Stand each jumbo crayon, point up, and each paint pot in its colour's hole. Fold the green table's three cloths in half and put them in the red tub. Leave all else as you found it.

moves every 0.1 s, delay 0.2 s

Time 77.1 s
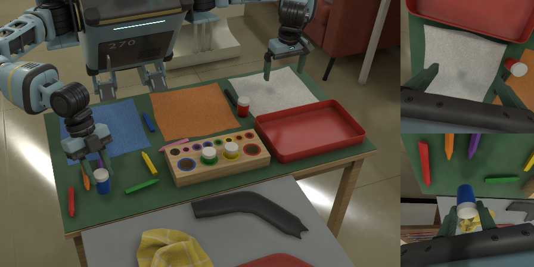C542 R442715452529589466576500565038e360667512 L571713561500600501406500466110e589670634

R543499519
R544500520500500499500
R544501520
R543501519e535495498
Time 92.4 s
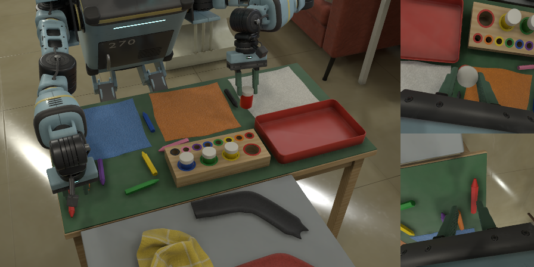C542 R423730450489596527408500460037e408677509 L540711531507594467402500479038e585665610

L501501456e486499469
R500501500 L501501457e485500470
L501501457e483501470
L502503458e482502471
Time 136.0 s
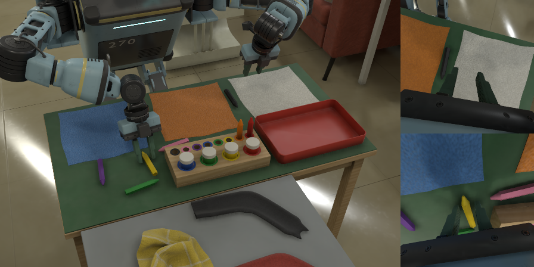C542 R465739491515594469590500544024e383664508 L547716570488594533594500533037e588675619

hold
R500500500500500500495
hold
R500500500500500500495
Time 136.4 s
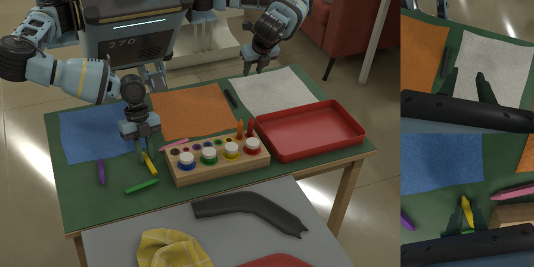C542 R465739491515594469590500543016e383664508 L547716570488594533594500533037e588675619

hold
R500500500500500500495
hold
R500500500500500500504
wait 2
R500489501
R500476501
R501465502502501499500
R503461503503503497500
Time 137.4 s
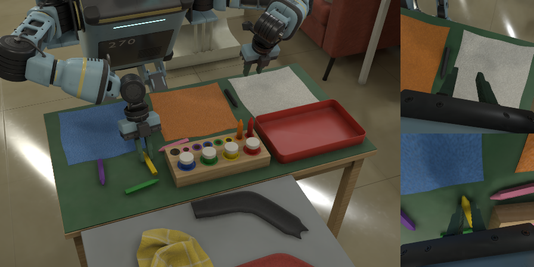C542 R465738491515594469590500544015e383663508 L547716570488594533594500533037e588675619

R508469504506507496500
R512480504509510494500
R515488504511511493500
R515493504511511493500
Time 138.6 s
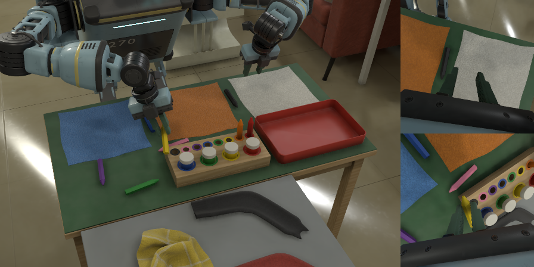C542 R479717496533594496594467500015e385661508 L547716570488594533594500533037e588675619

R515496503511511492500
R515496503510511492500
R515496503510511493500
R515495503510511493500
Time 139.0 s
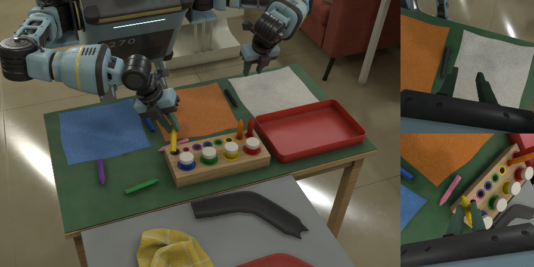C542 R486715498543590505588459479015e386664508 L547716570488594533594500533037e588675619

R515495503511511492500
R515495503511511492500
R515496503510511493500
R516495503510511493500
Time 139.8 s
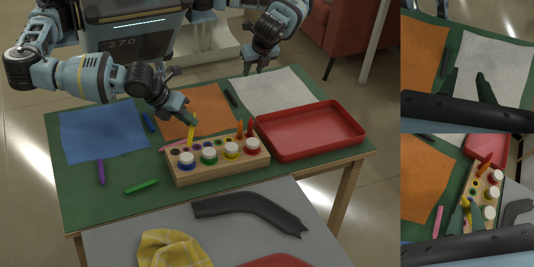C542 R499711500565575512564455438015e388670507 L547716570488594533594500533037e588675619

R515494502510511492500
R515495503511511492500
R515495502511511493500
R514495501510511493500
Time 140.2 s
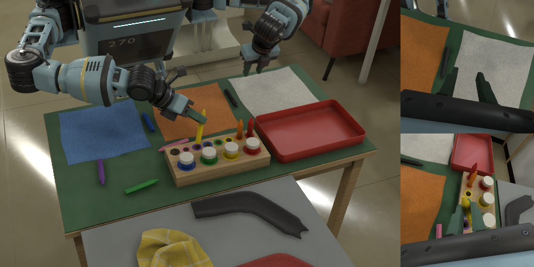C542 R506709501575565512547460421015e389672507 L547716570488594533594500533037e588675619

R515495501510511493500
R515495502510511493500
R515495502511512492500
R514494500510512492500
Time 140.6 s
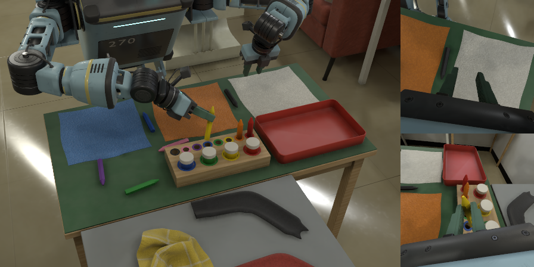C542 R513707501583555508529470409015e391674507 L547716570488594533594500533037e588675619

R514495500510511493500
R514496501511511493500
R514498502511511493500e508508500
R514500501510511493500e506529499
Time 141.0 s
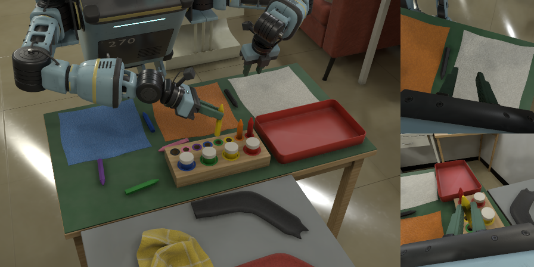C542 R519705502590544501510482402015e394671507 L547716570488594533594500533037e588675619

R511508500509509494500
R508513499506507495500
R504516499503504497500
R501515499
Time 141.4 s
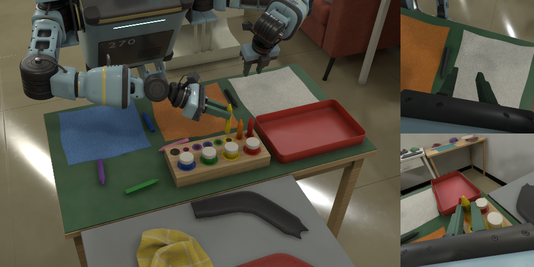C542 R525706502593536493494497400015e397680507 L547716570488594533594500533037e588675619

R500509500
hold
hold
R500500500
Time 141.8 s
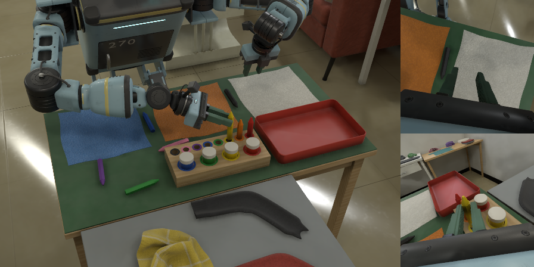C542 R526712502594533491490500400015e398689508 L547716570488594533594500533037e588675619

hold
R499501499
R499502499
R499502499
R499503500
R499503500
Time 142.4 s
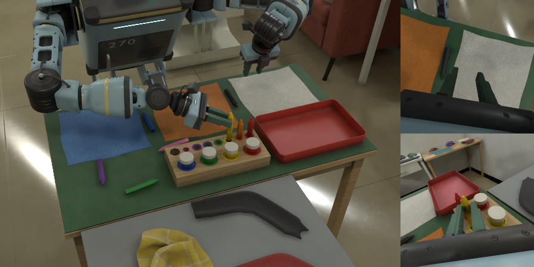C542 R526712502594533491490500400015e397690508 L547716570488594533594500533037e588675619

R500503500
R500503500
R500504500
R500504500
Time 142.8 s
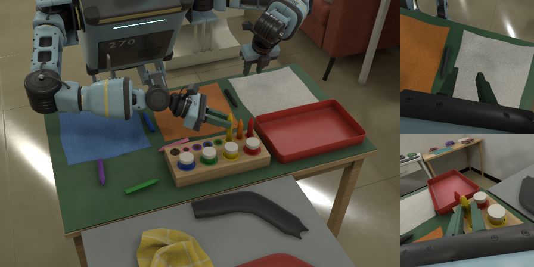C542 R525713502594534491490500400015e397691508 L547716570488594533594500533037e588675619

R500505500
R500505500
R500505500
R500506500
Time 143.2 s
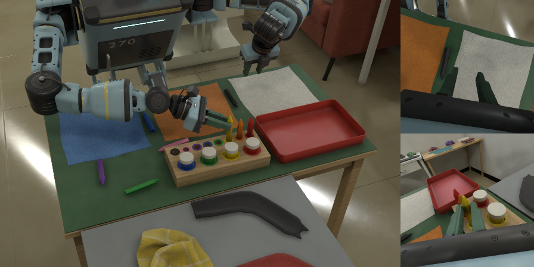C542 R525715502594534491490500400015e397692508 L547716570488594533594500533037e588675619

R500506500
R500506500
R500505500e501499500
R500505501
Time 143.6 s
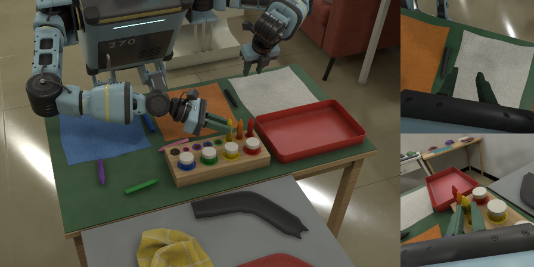C542 R525718502594534491490500400015e397694509 L547716570488594533594500533037e588675619

R500505501
R500506500
R500505500
R500505500
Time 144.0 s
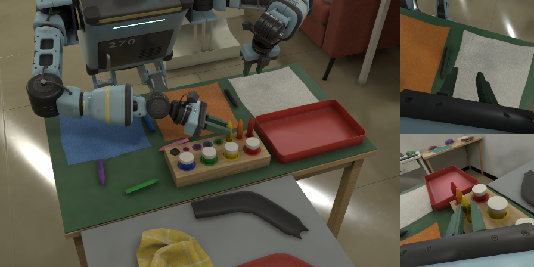C542 R525720502594533491490500400015e397695509 L547716570488594533594500533037e588675619

R500500500
hold
hold
R500500500
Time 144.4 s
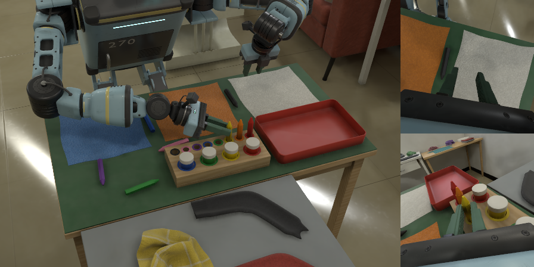C542 R525720502594533491490500400015e397695509 L547716570488594533594500533037e588675619

hold
hold
R500500500500500500513
hold
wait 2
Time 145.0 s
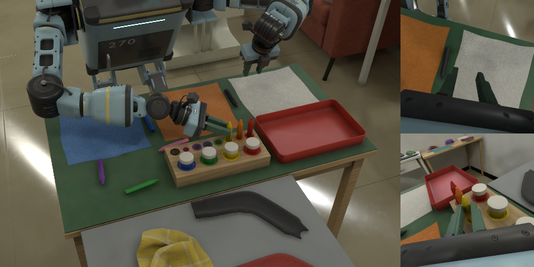C542 R525720502594534491490500400021e397695509 L547716570488594533594500533037e588675619

hold
hold
hold
hold
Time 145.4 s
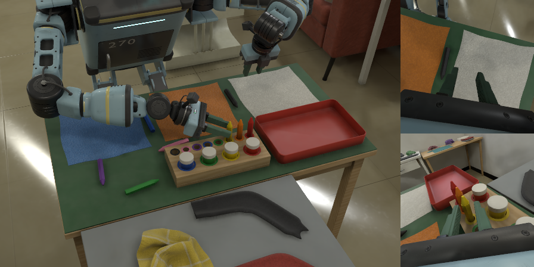C542 R525720502594534491490500400028e397695509 L547716570488594533594500533037e588675619

hold
R490495501
R479488502
R472478501
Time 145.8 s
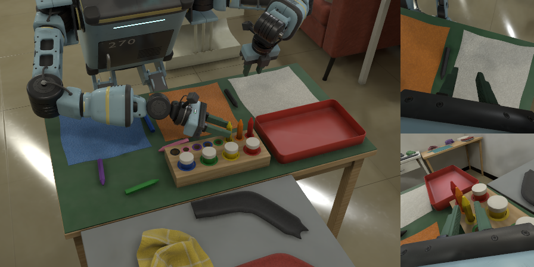C542 R525720502594534491490500400028e397695509 L547716570488594533594500533037e588675619

R471473501500499502503
R474479497499497507500e479450494
R477490492497496513500e489435497
R479498486497496516500e494443501
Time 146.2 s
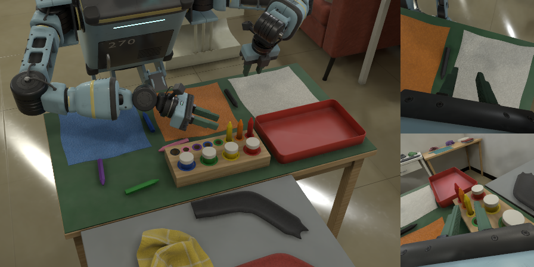C542 R514712503593534491491500400029e386690508 L547716570488594533594500533037e588675619

R482503485497495516500e499468502
R484508486497495516500
R485508488497495516500
R485508488497495516500
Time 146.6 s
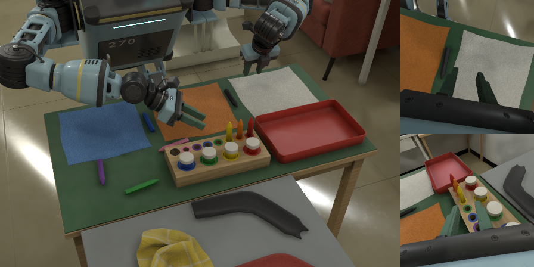C542 R505710498585553495498494400031e383668507 L547716570488594533594500533037e588675619

R484508487497494516500
R484507487496494516500
R484507487496495516500
R484507486497495517500
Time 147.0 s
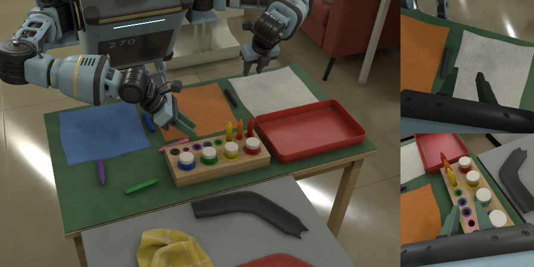C542 R498713492570571499508490401031e385666507 L547716570488594533594500533037e588675619

R483508486497495517500
R483507486496495516500
R483506486496495516500
R483506486497495516500
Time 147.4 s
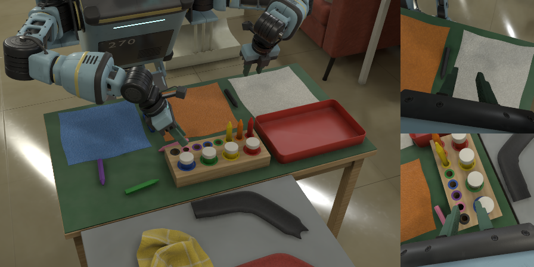C542 R491716487551586500519489402031e390663508 L547716570488594533594500533037e588675619

R484506486497495516500
R483506485496495516500
R483505486496495516500
R483505486496495516500
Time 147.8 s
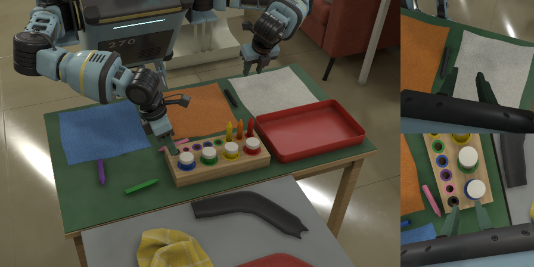C542 R484719480529596499529490405031e397660509 L547716570488594533594500533037e588675619

R484505486496495516503
R483505485497495516500
R483505485497495516500
R483509485496495516500
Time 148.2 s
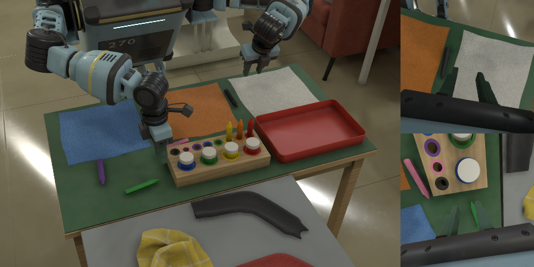C542 R476722474505600494539493408032e404659510 L547716570488594533594500533037e588675619

R484513486496496515500
R488520490498497511500
R493525495499498506500e510510501
R497524498499499503500
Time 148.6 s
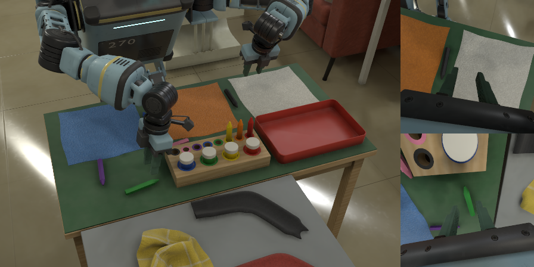C542 R469725468483598489546499411034e413661512 L547716570488594533594500533037e588675619

R500517499
R501509500
R500503500
hold
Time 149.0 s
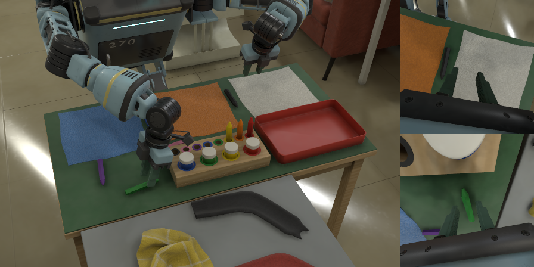C542 R467735466477596488548501412034e416665512 L547716570488594533594500533037e588675619

hold
hold
R501502501
R501504502500500499500
R501506501
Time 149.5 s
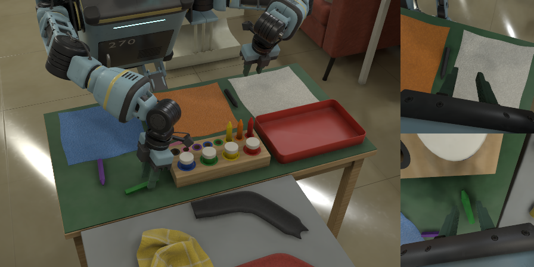C542 R467736466477597488548500412034e416666512 L547716570488594533594500533037e588675619

R500506500
R500505500
R500503500
R500502500
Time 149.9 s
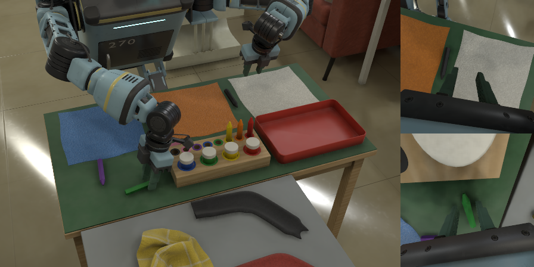C542 R468738467478597488548500412034e416667512 L547716570488594533594500533037e588675619

R500502500
R500503500
R500503500
R500503500
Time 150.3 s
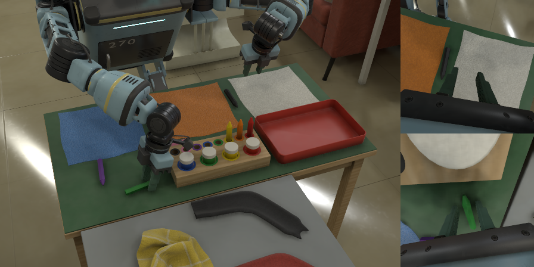C542 R467739467478597488548500412034e416668512 L547716570488594533594500533037e588675619

R500500500
hold
hold
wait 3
R500500500500500500495
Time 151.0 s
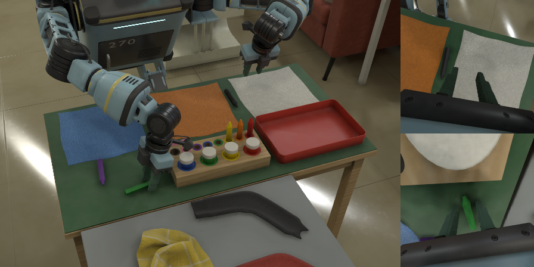C542 R467739467478597488548500412034e416668512 L547716570488594533594500533037e588675619

hold
R500500500500500500495
hold
R500500500500500500495
hold
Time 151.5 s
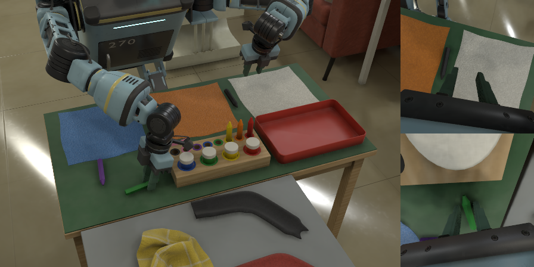C542 R467739467478597488548500412025e416668512 L547716570488594533594500533037e588675619

R500500500500500500495
hold
R500500500500500500495
hold
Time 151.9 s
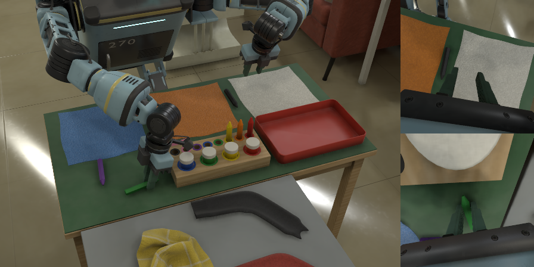C542 R467739467478597488548500412016e416668512 L547716570488594533594500533037e588675619

R500500500500500500495
R500500500500500500504
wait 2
R500488500
R500475501
R500464502
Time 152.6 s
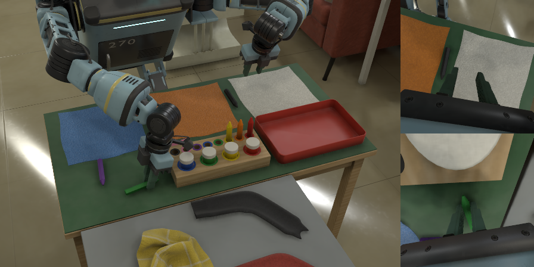C542 R467739467478597488548500412015e416668512 L547716570488594533594500533037e588675619

R502460504500500499500
R508464507502502493500
R514474511503504487500
R518485512504505484500
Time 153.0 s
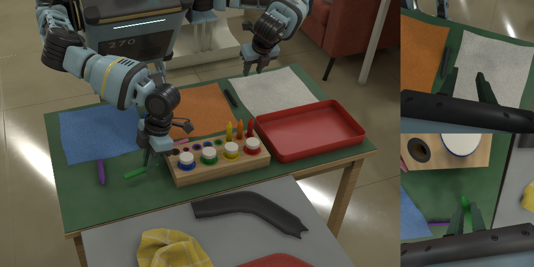C542 R468723468480597488548499412015e414660513 L547716570488594533594500533037e588675619

R520492513504505484500
R520496513504504484500
R520496512504504483500
R519496512504505483500
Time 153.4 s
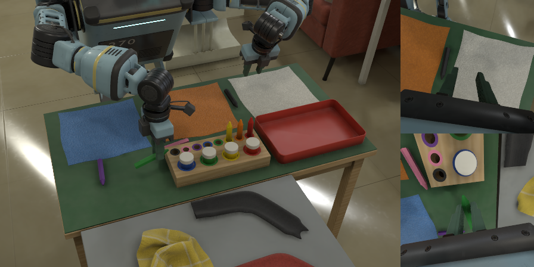C542 R476717474502600494540494409015e407657512 L547716570488594533594500533037e588675619

R519496512504505484500
R519495512504504484500e485503497
R519495512504504483500e484503497
R519494512504504483500
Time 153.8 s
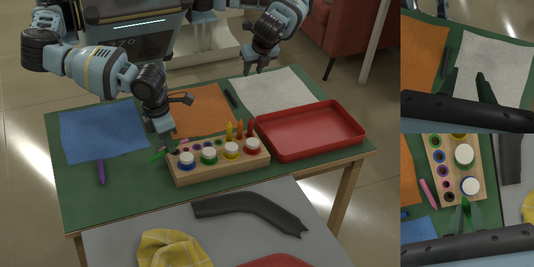C542 R485715479526597498532490406015e400658510 L547716570488594533594500533037e588675619

R519495512504505484500
R519495512504505484500
R519494512503504483500
R519494512503504483500
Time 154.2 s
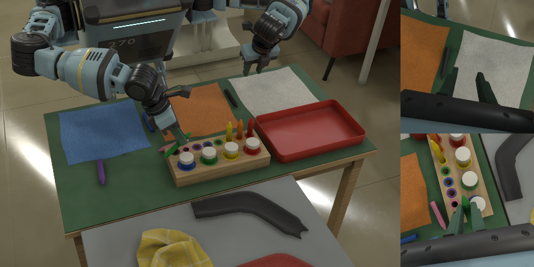C542 R493713484549587501522489403015e394661509 L547716570488594533594500533037e588675619

R519493512504504483500
R518493511504505484500
R518493511504505484500
R518493511504504483500
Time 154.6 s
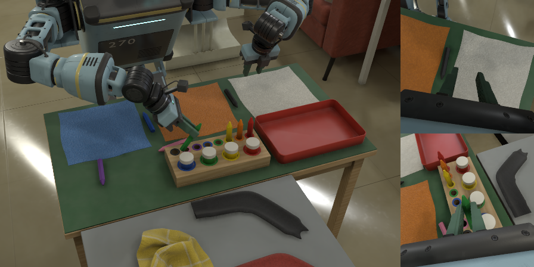C542 R501710489569572501513489401015e389666507 L547716570488594533594500533037e588675619

R518493511504504483500
R518493511503505484500e498502500
R517493511503505484500e502499500
R515494510503504486500e502502500
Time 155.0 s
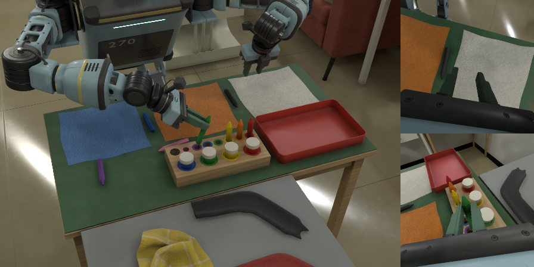C542 R509707494585553499503493400015e387670507 L547716570488594533594500533037e588675619

R512497509503503488500e503514499
R511500509503502489500e501530499
R510507507503502490500e502544500
R508514504502502491500e501549503
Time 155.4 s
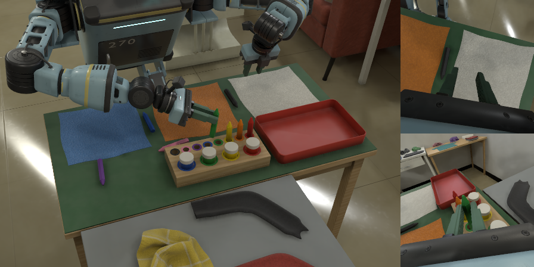C542 R515705498594535496497497400015e388672507 L547716570488594533594500533037e588675619

R504518502501502495500e500538504
R501514500
R500508500
hold
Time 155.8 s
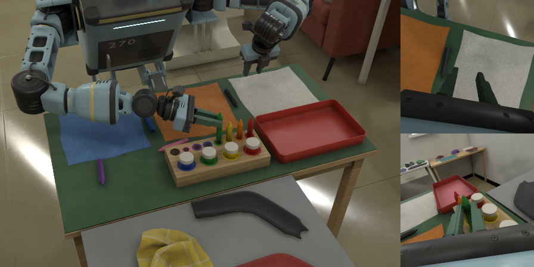C542 R518711500597525494494500400015e389690508 L547716570488594533594500533037e588675619

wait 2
R499501499
R499501498
R499502498
R499502500
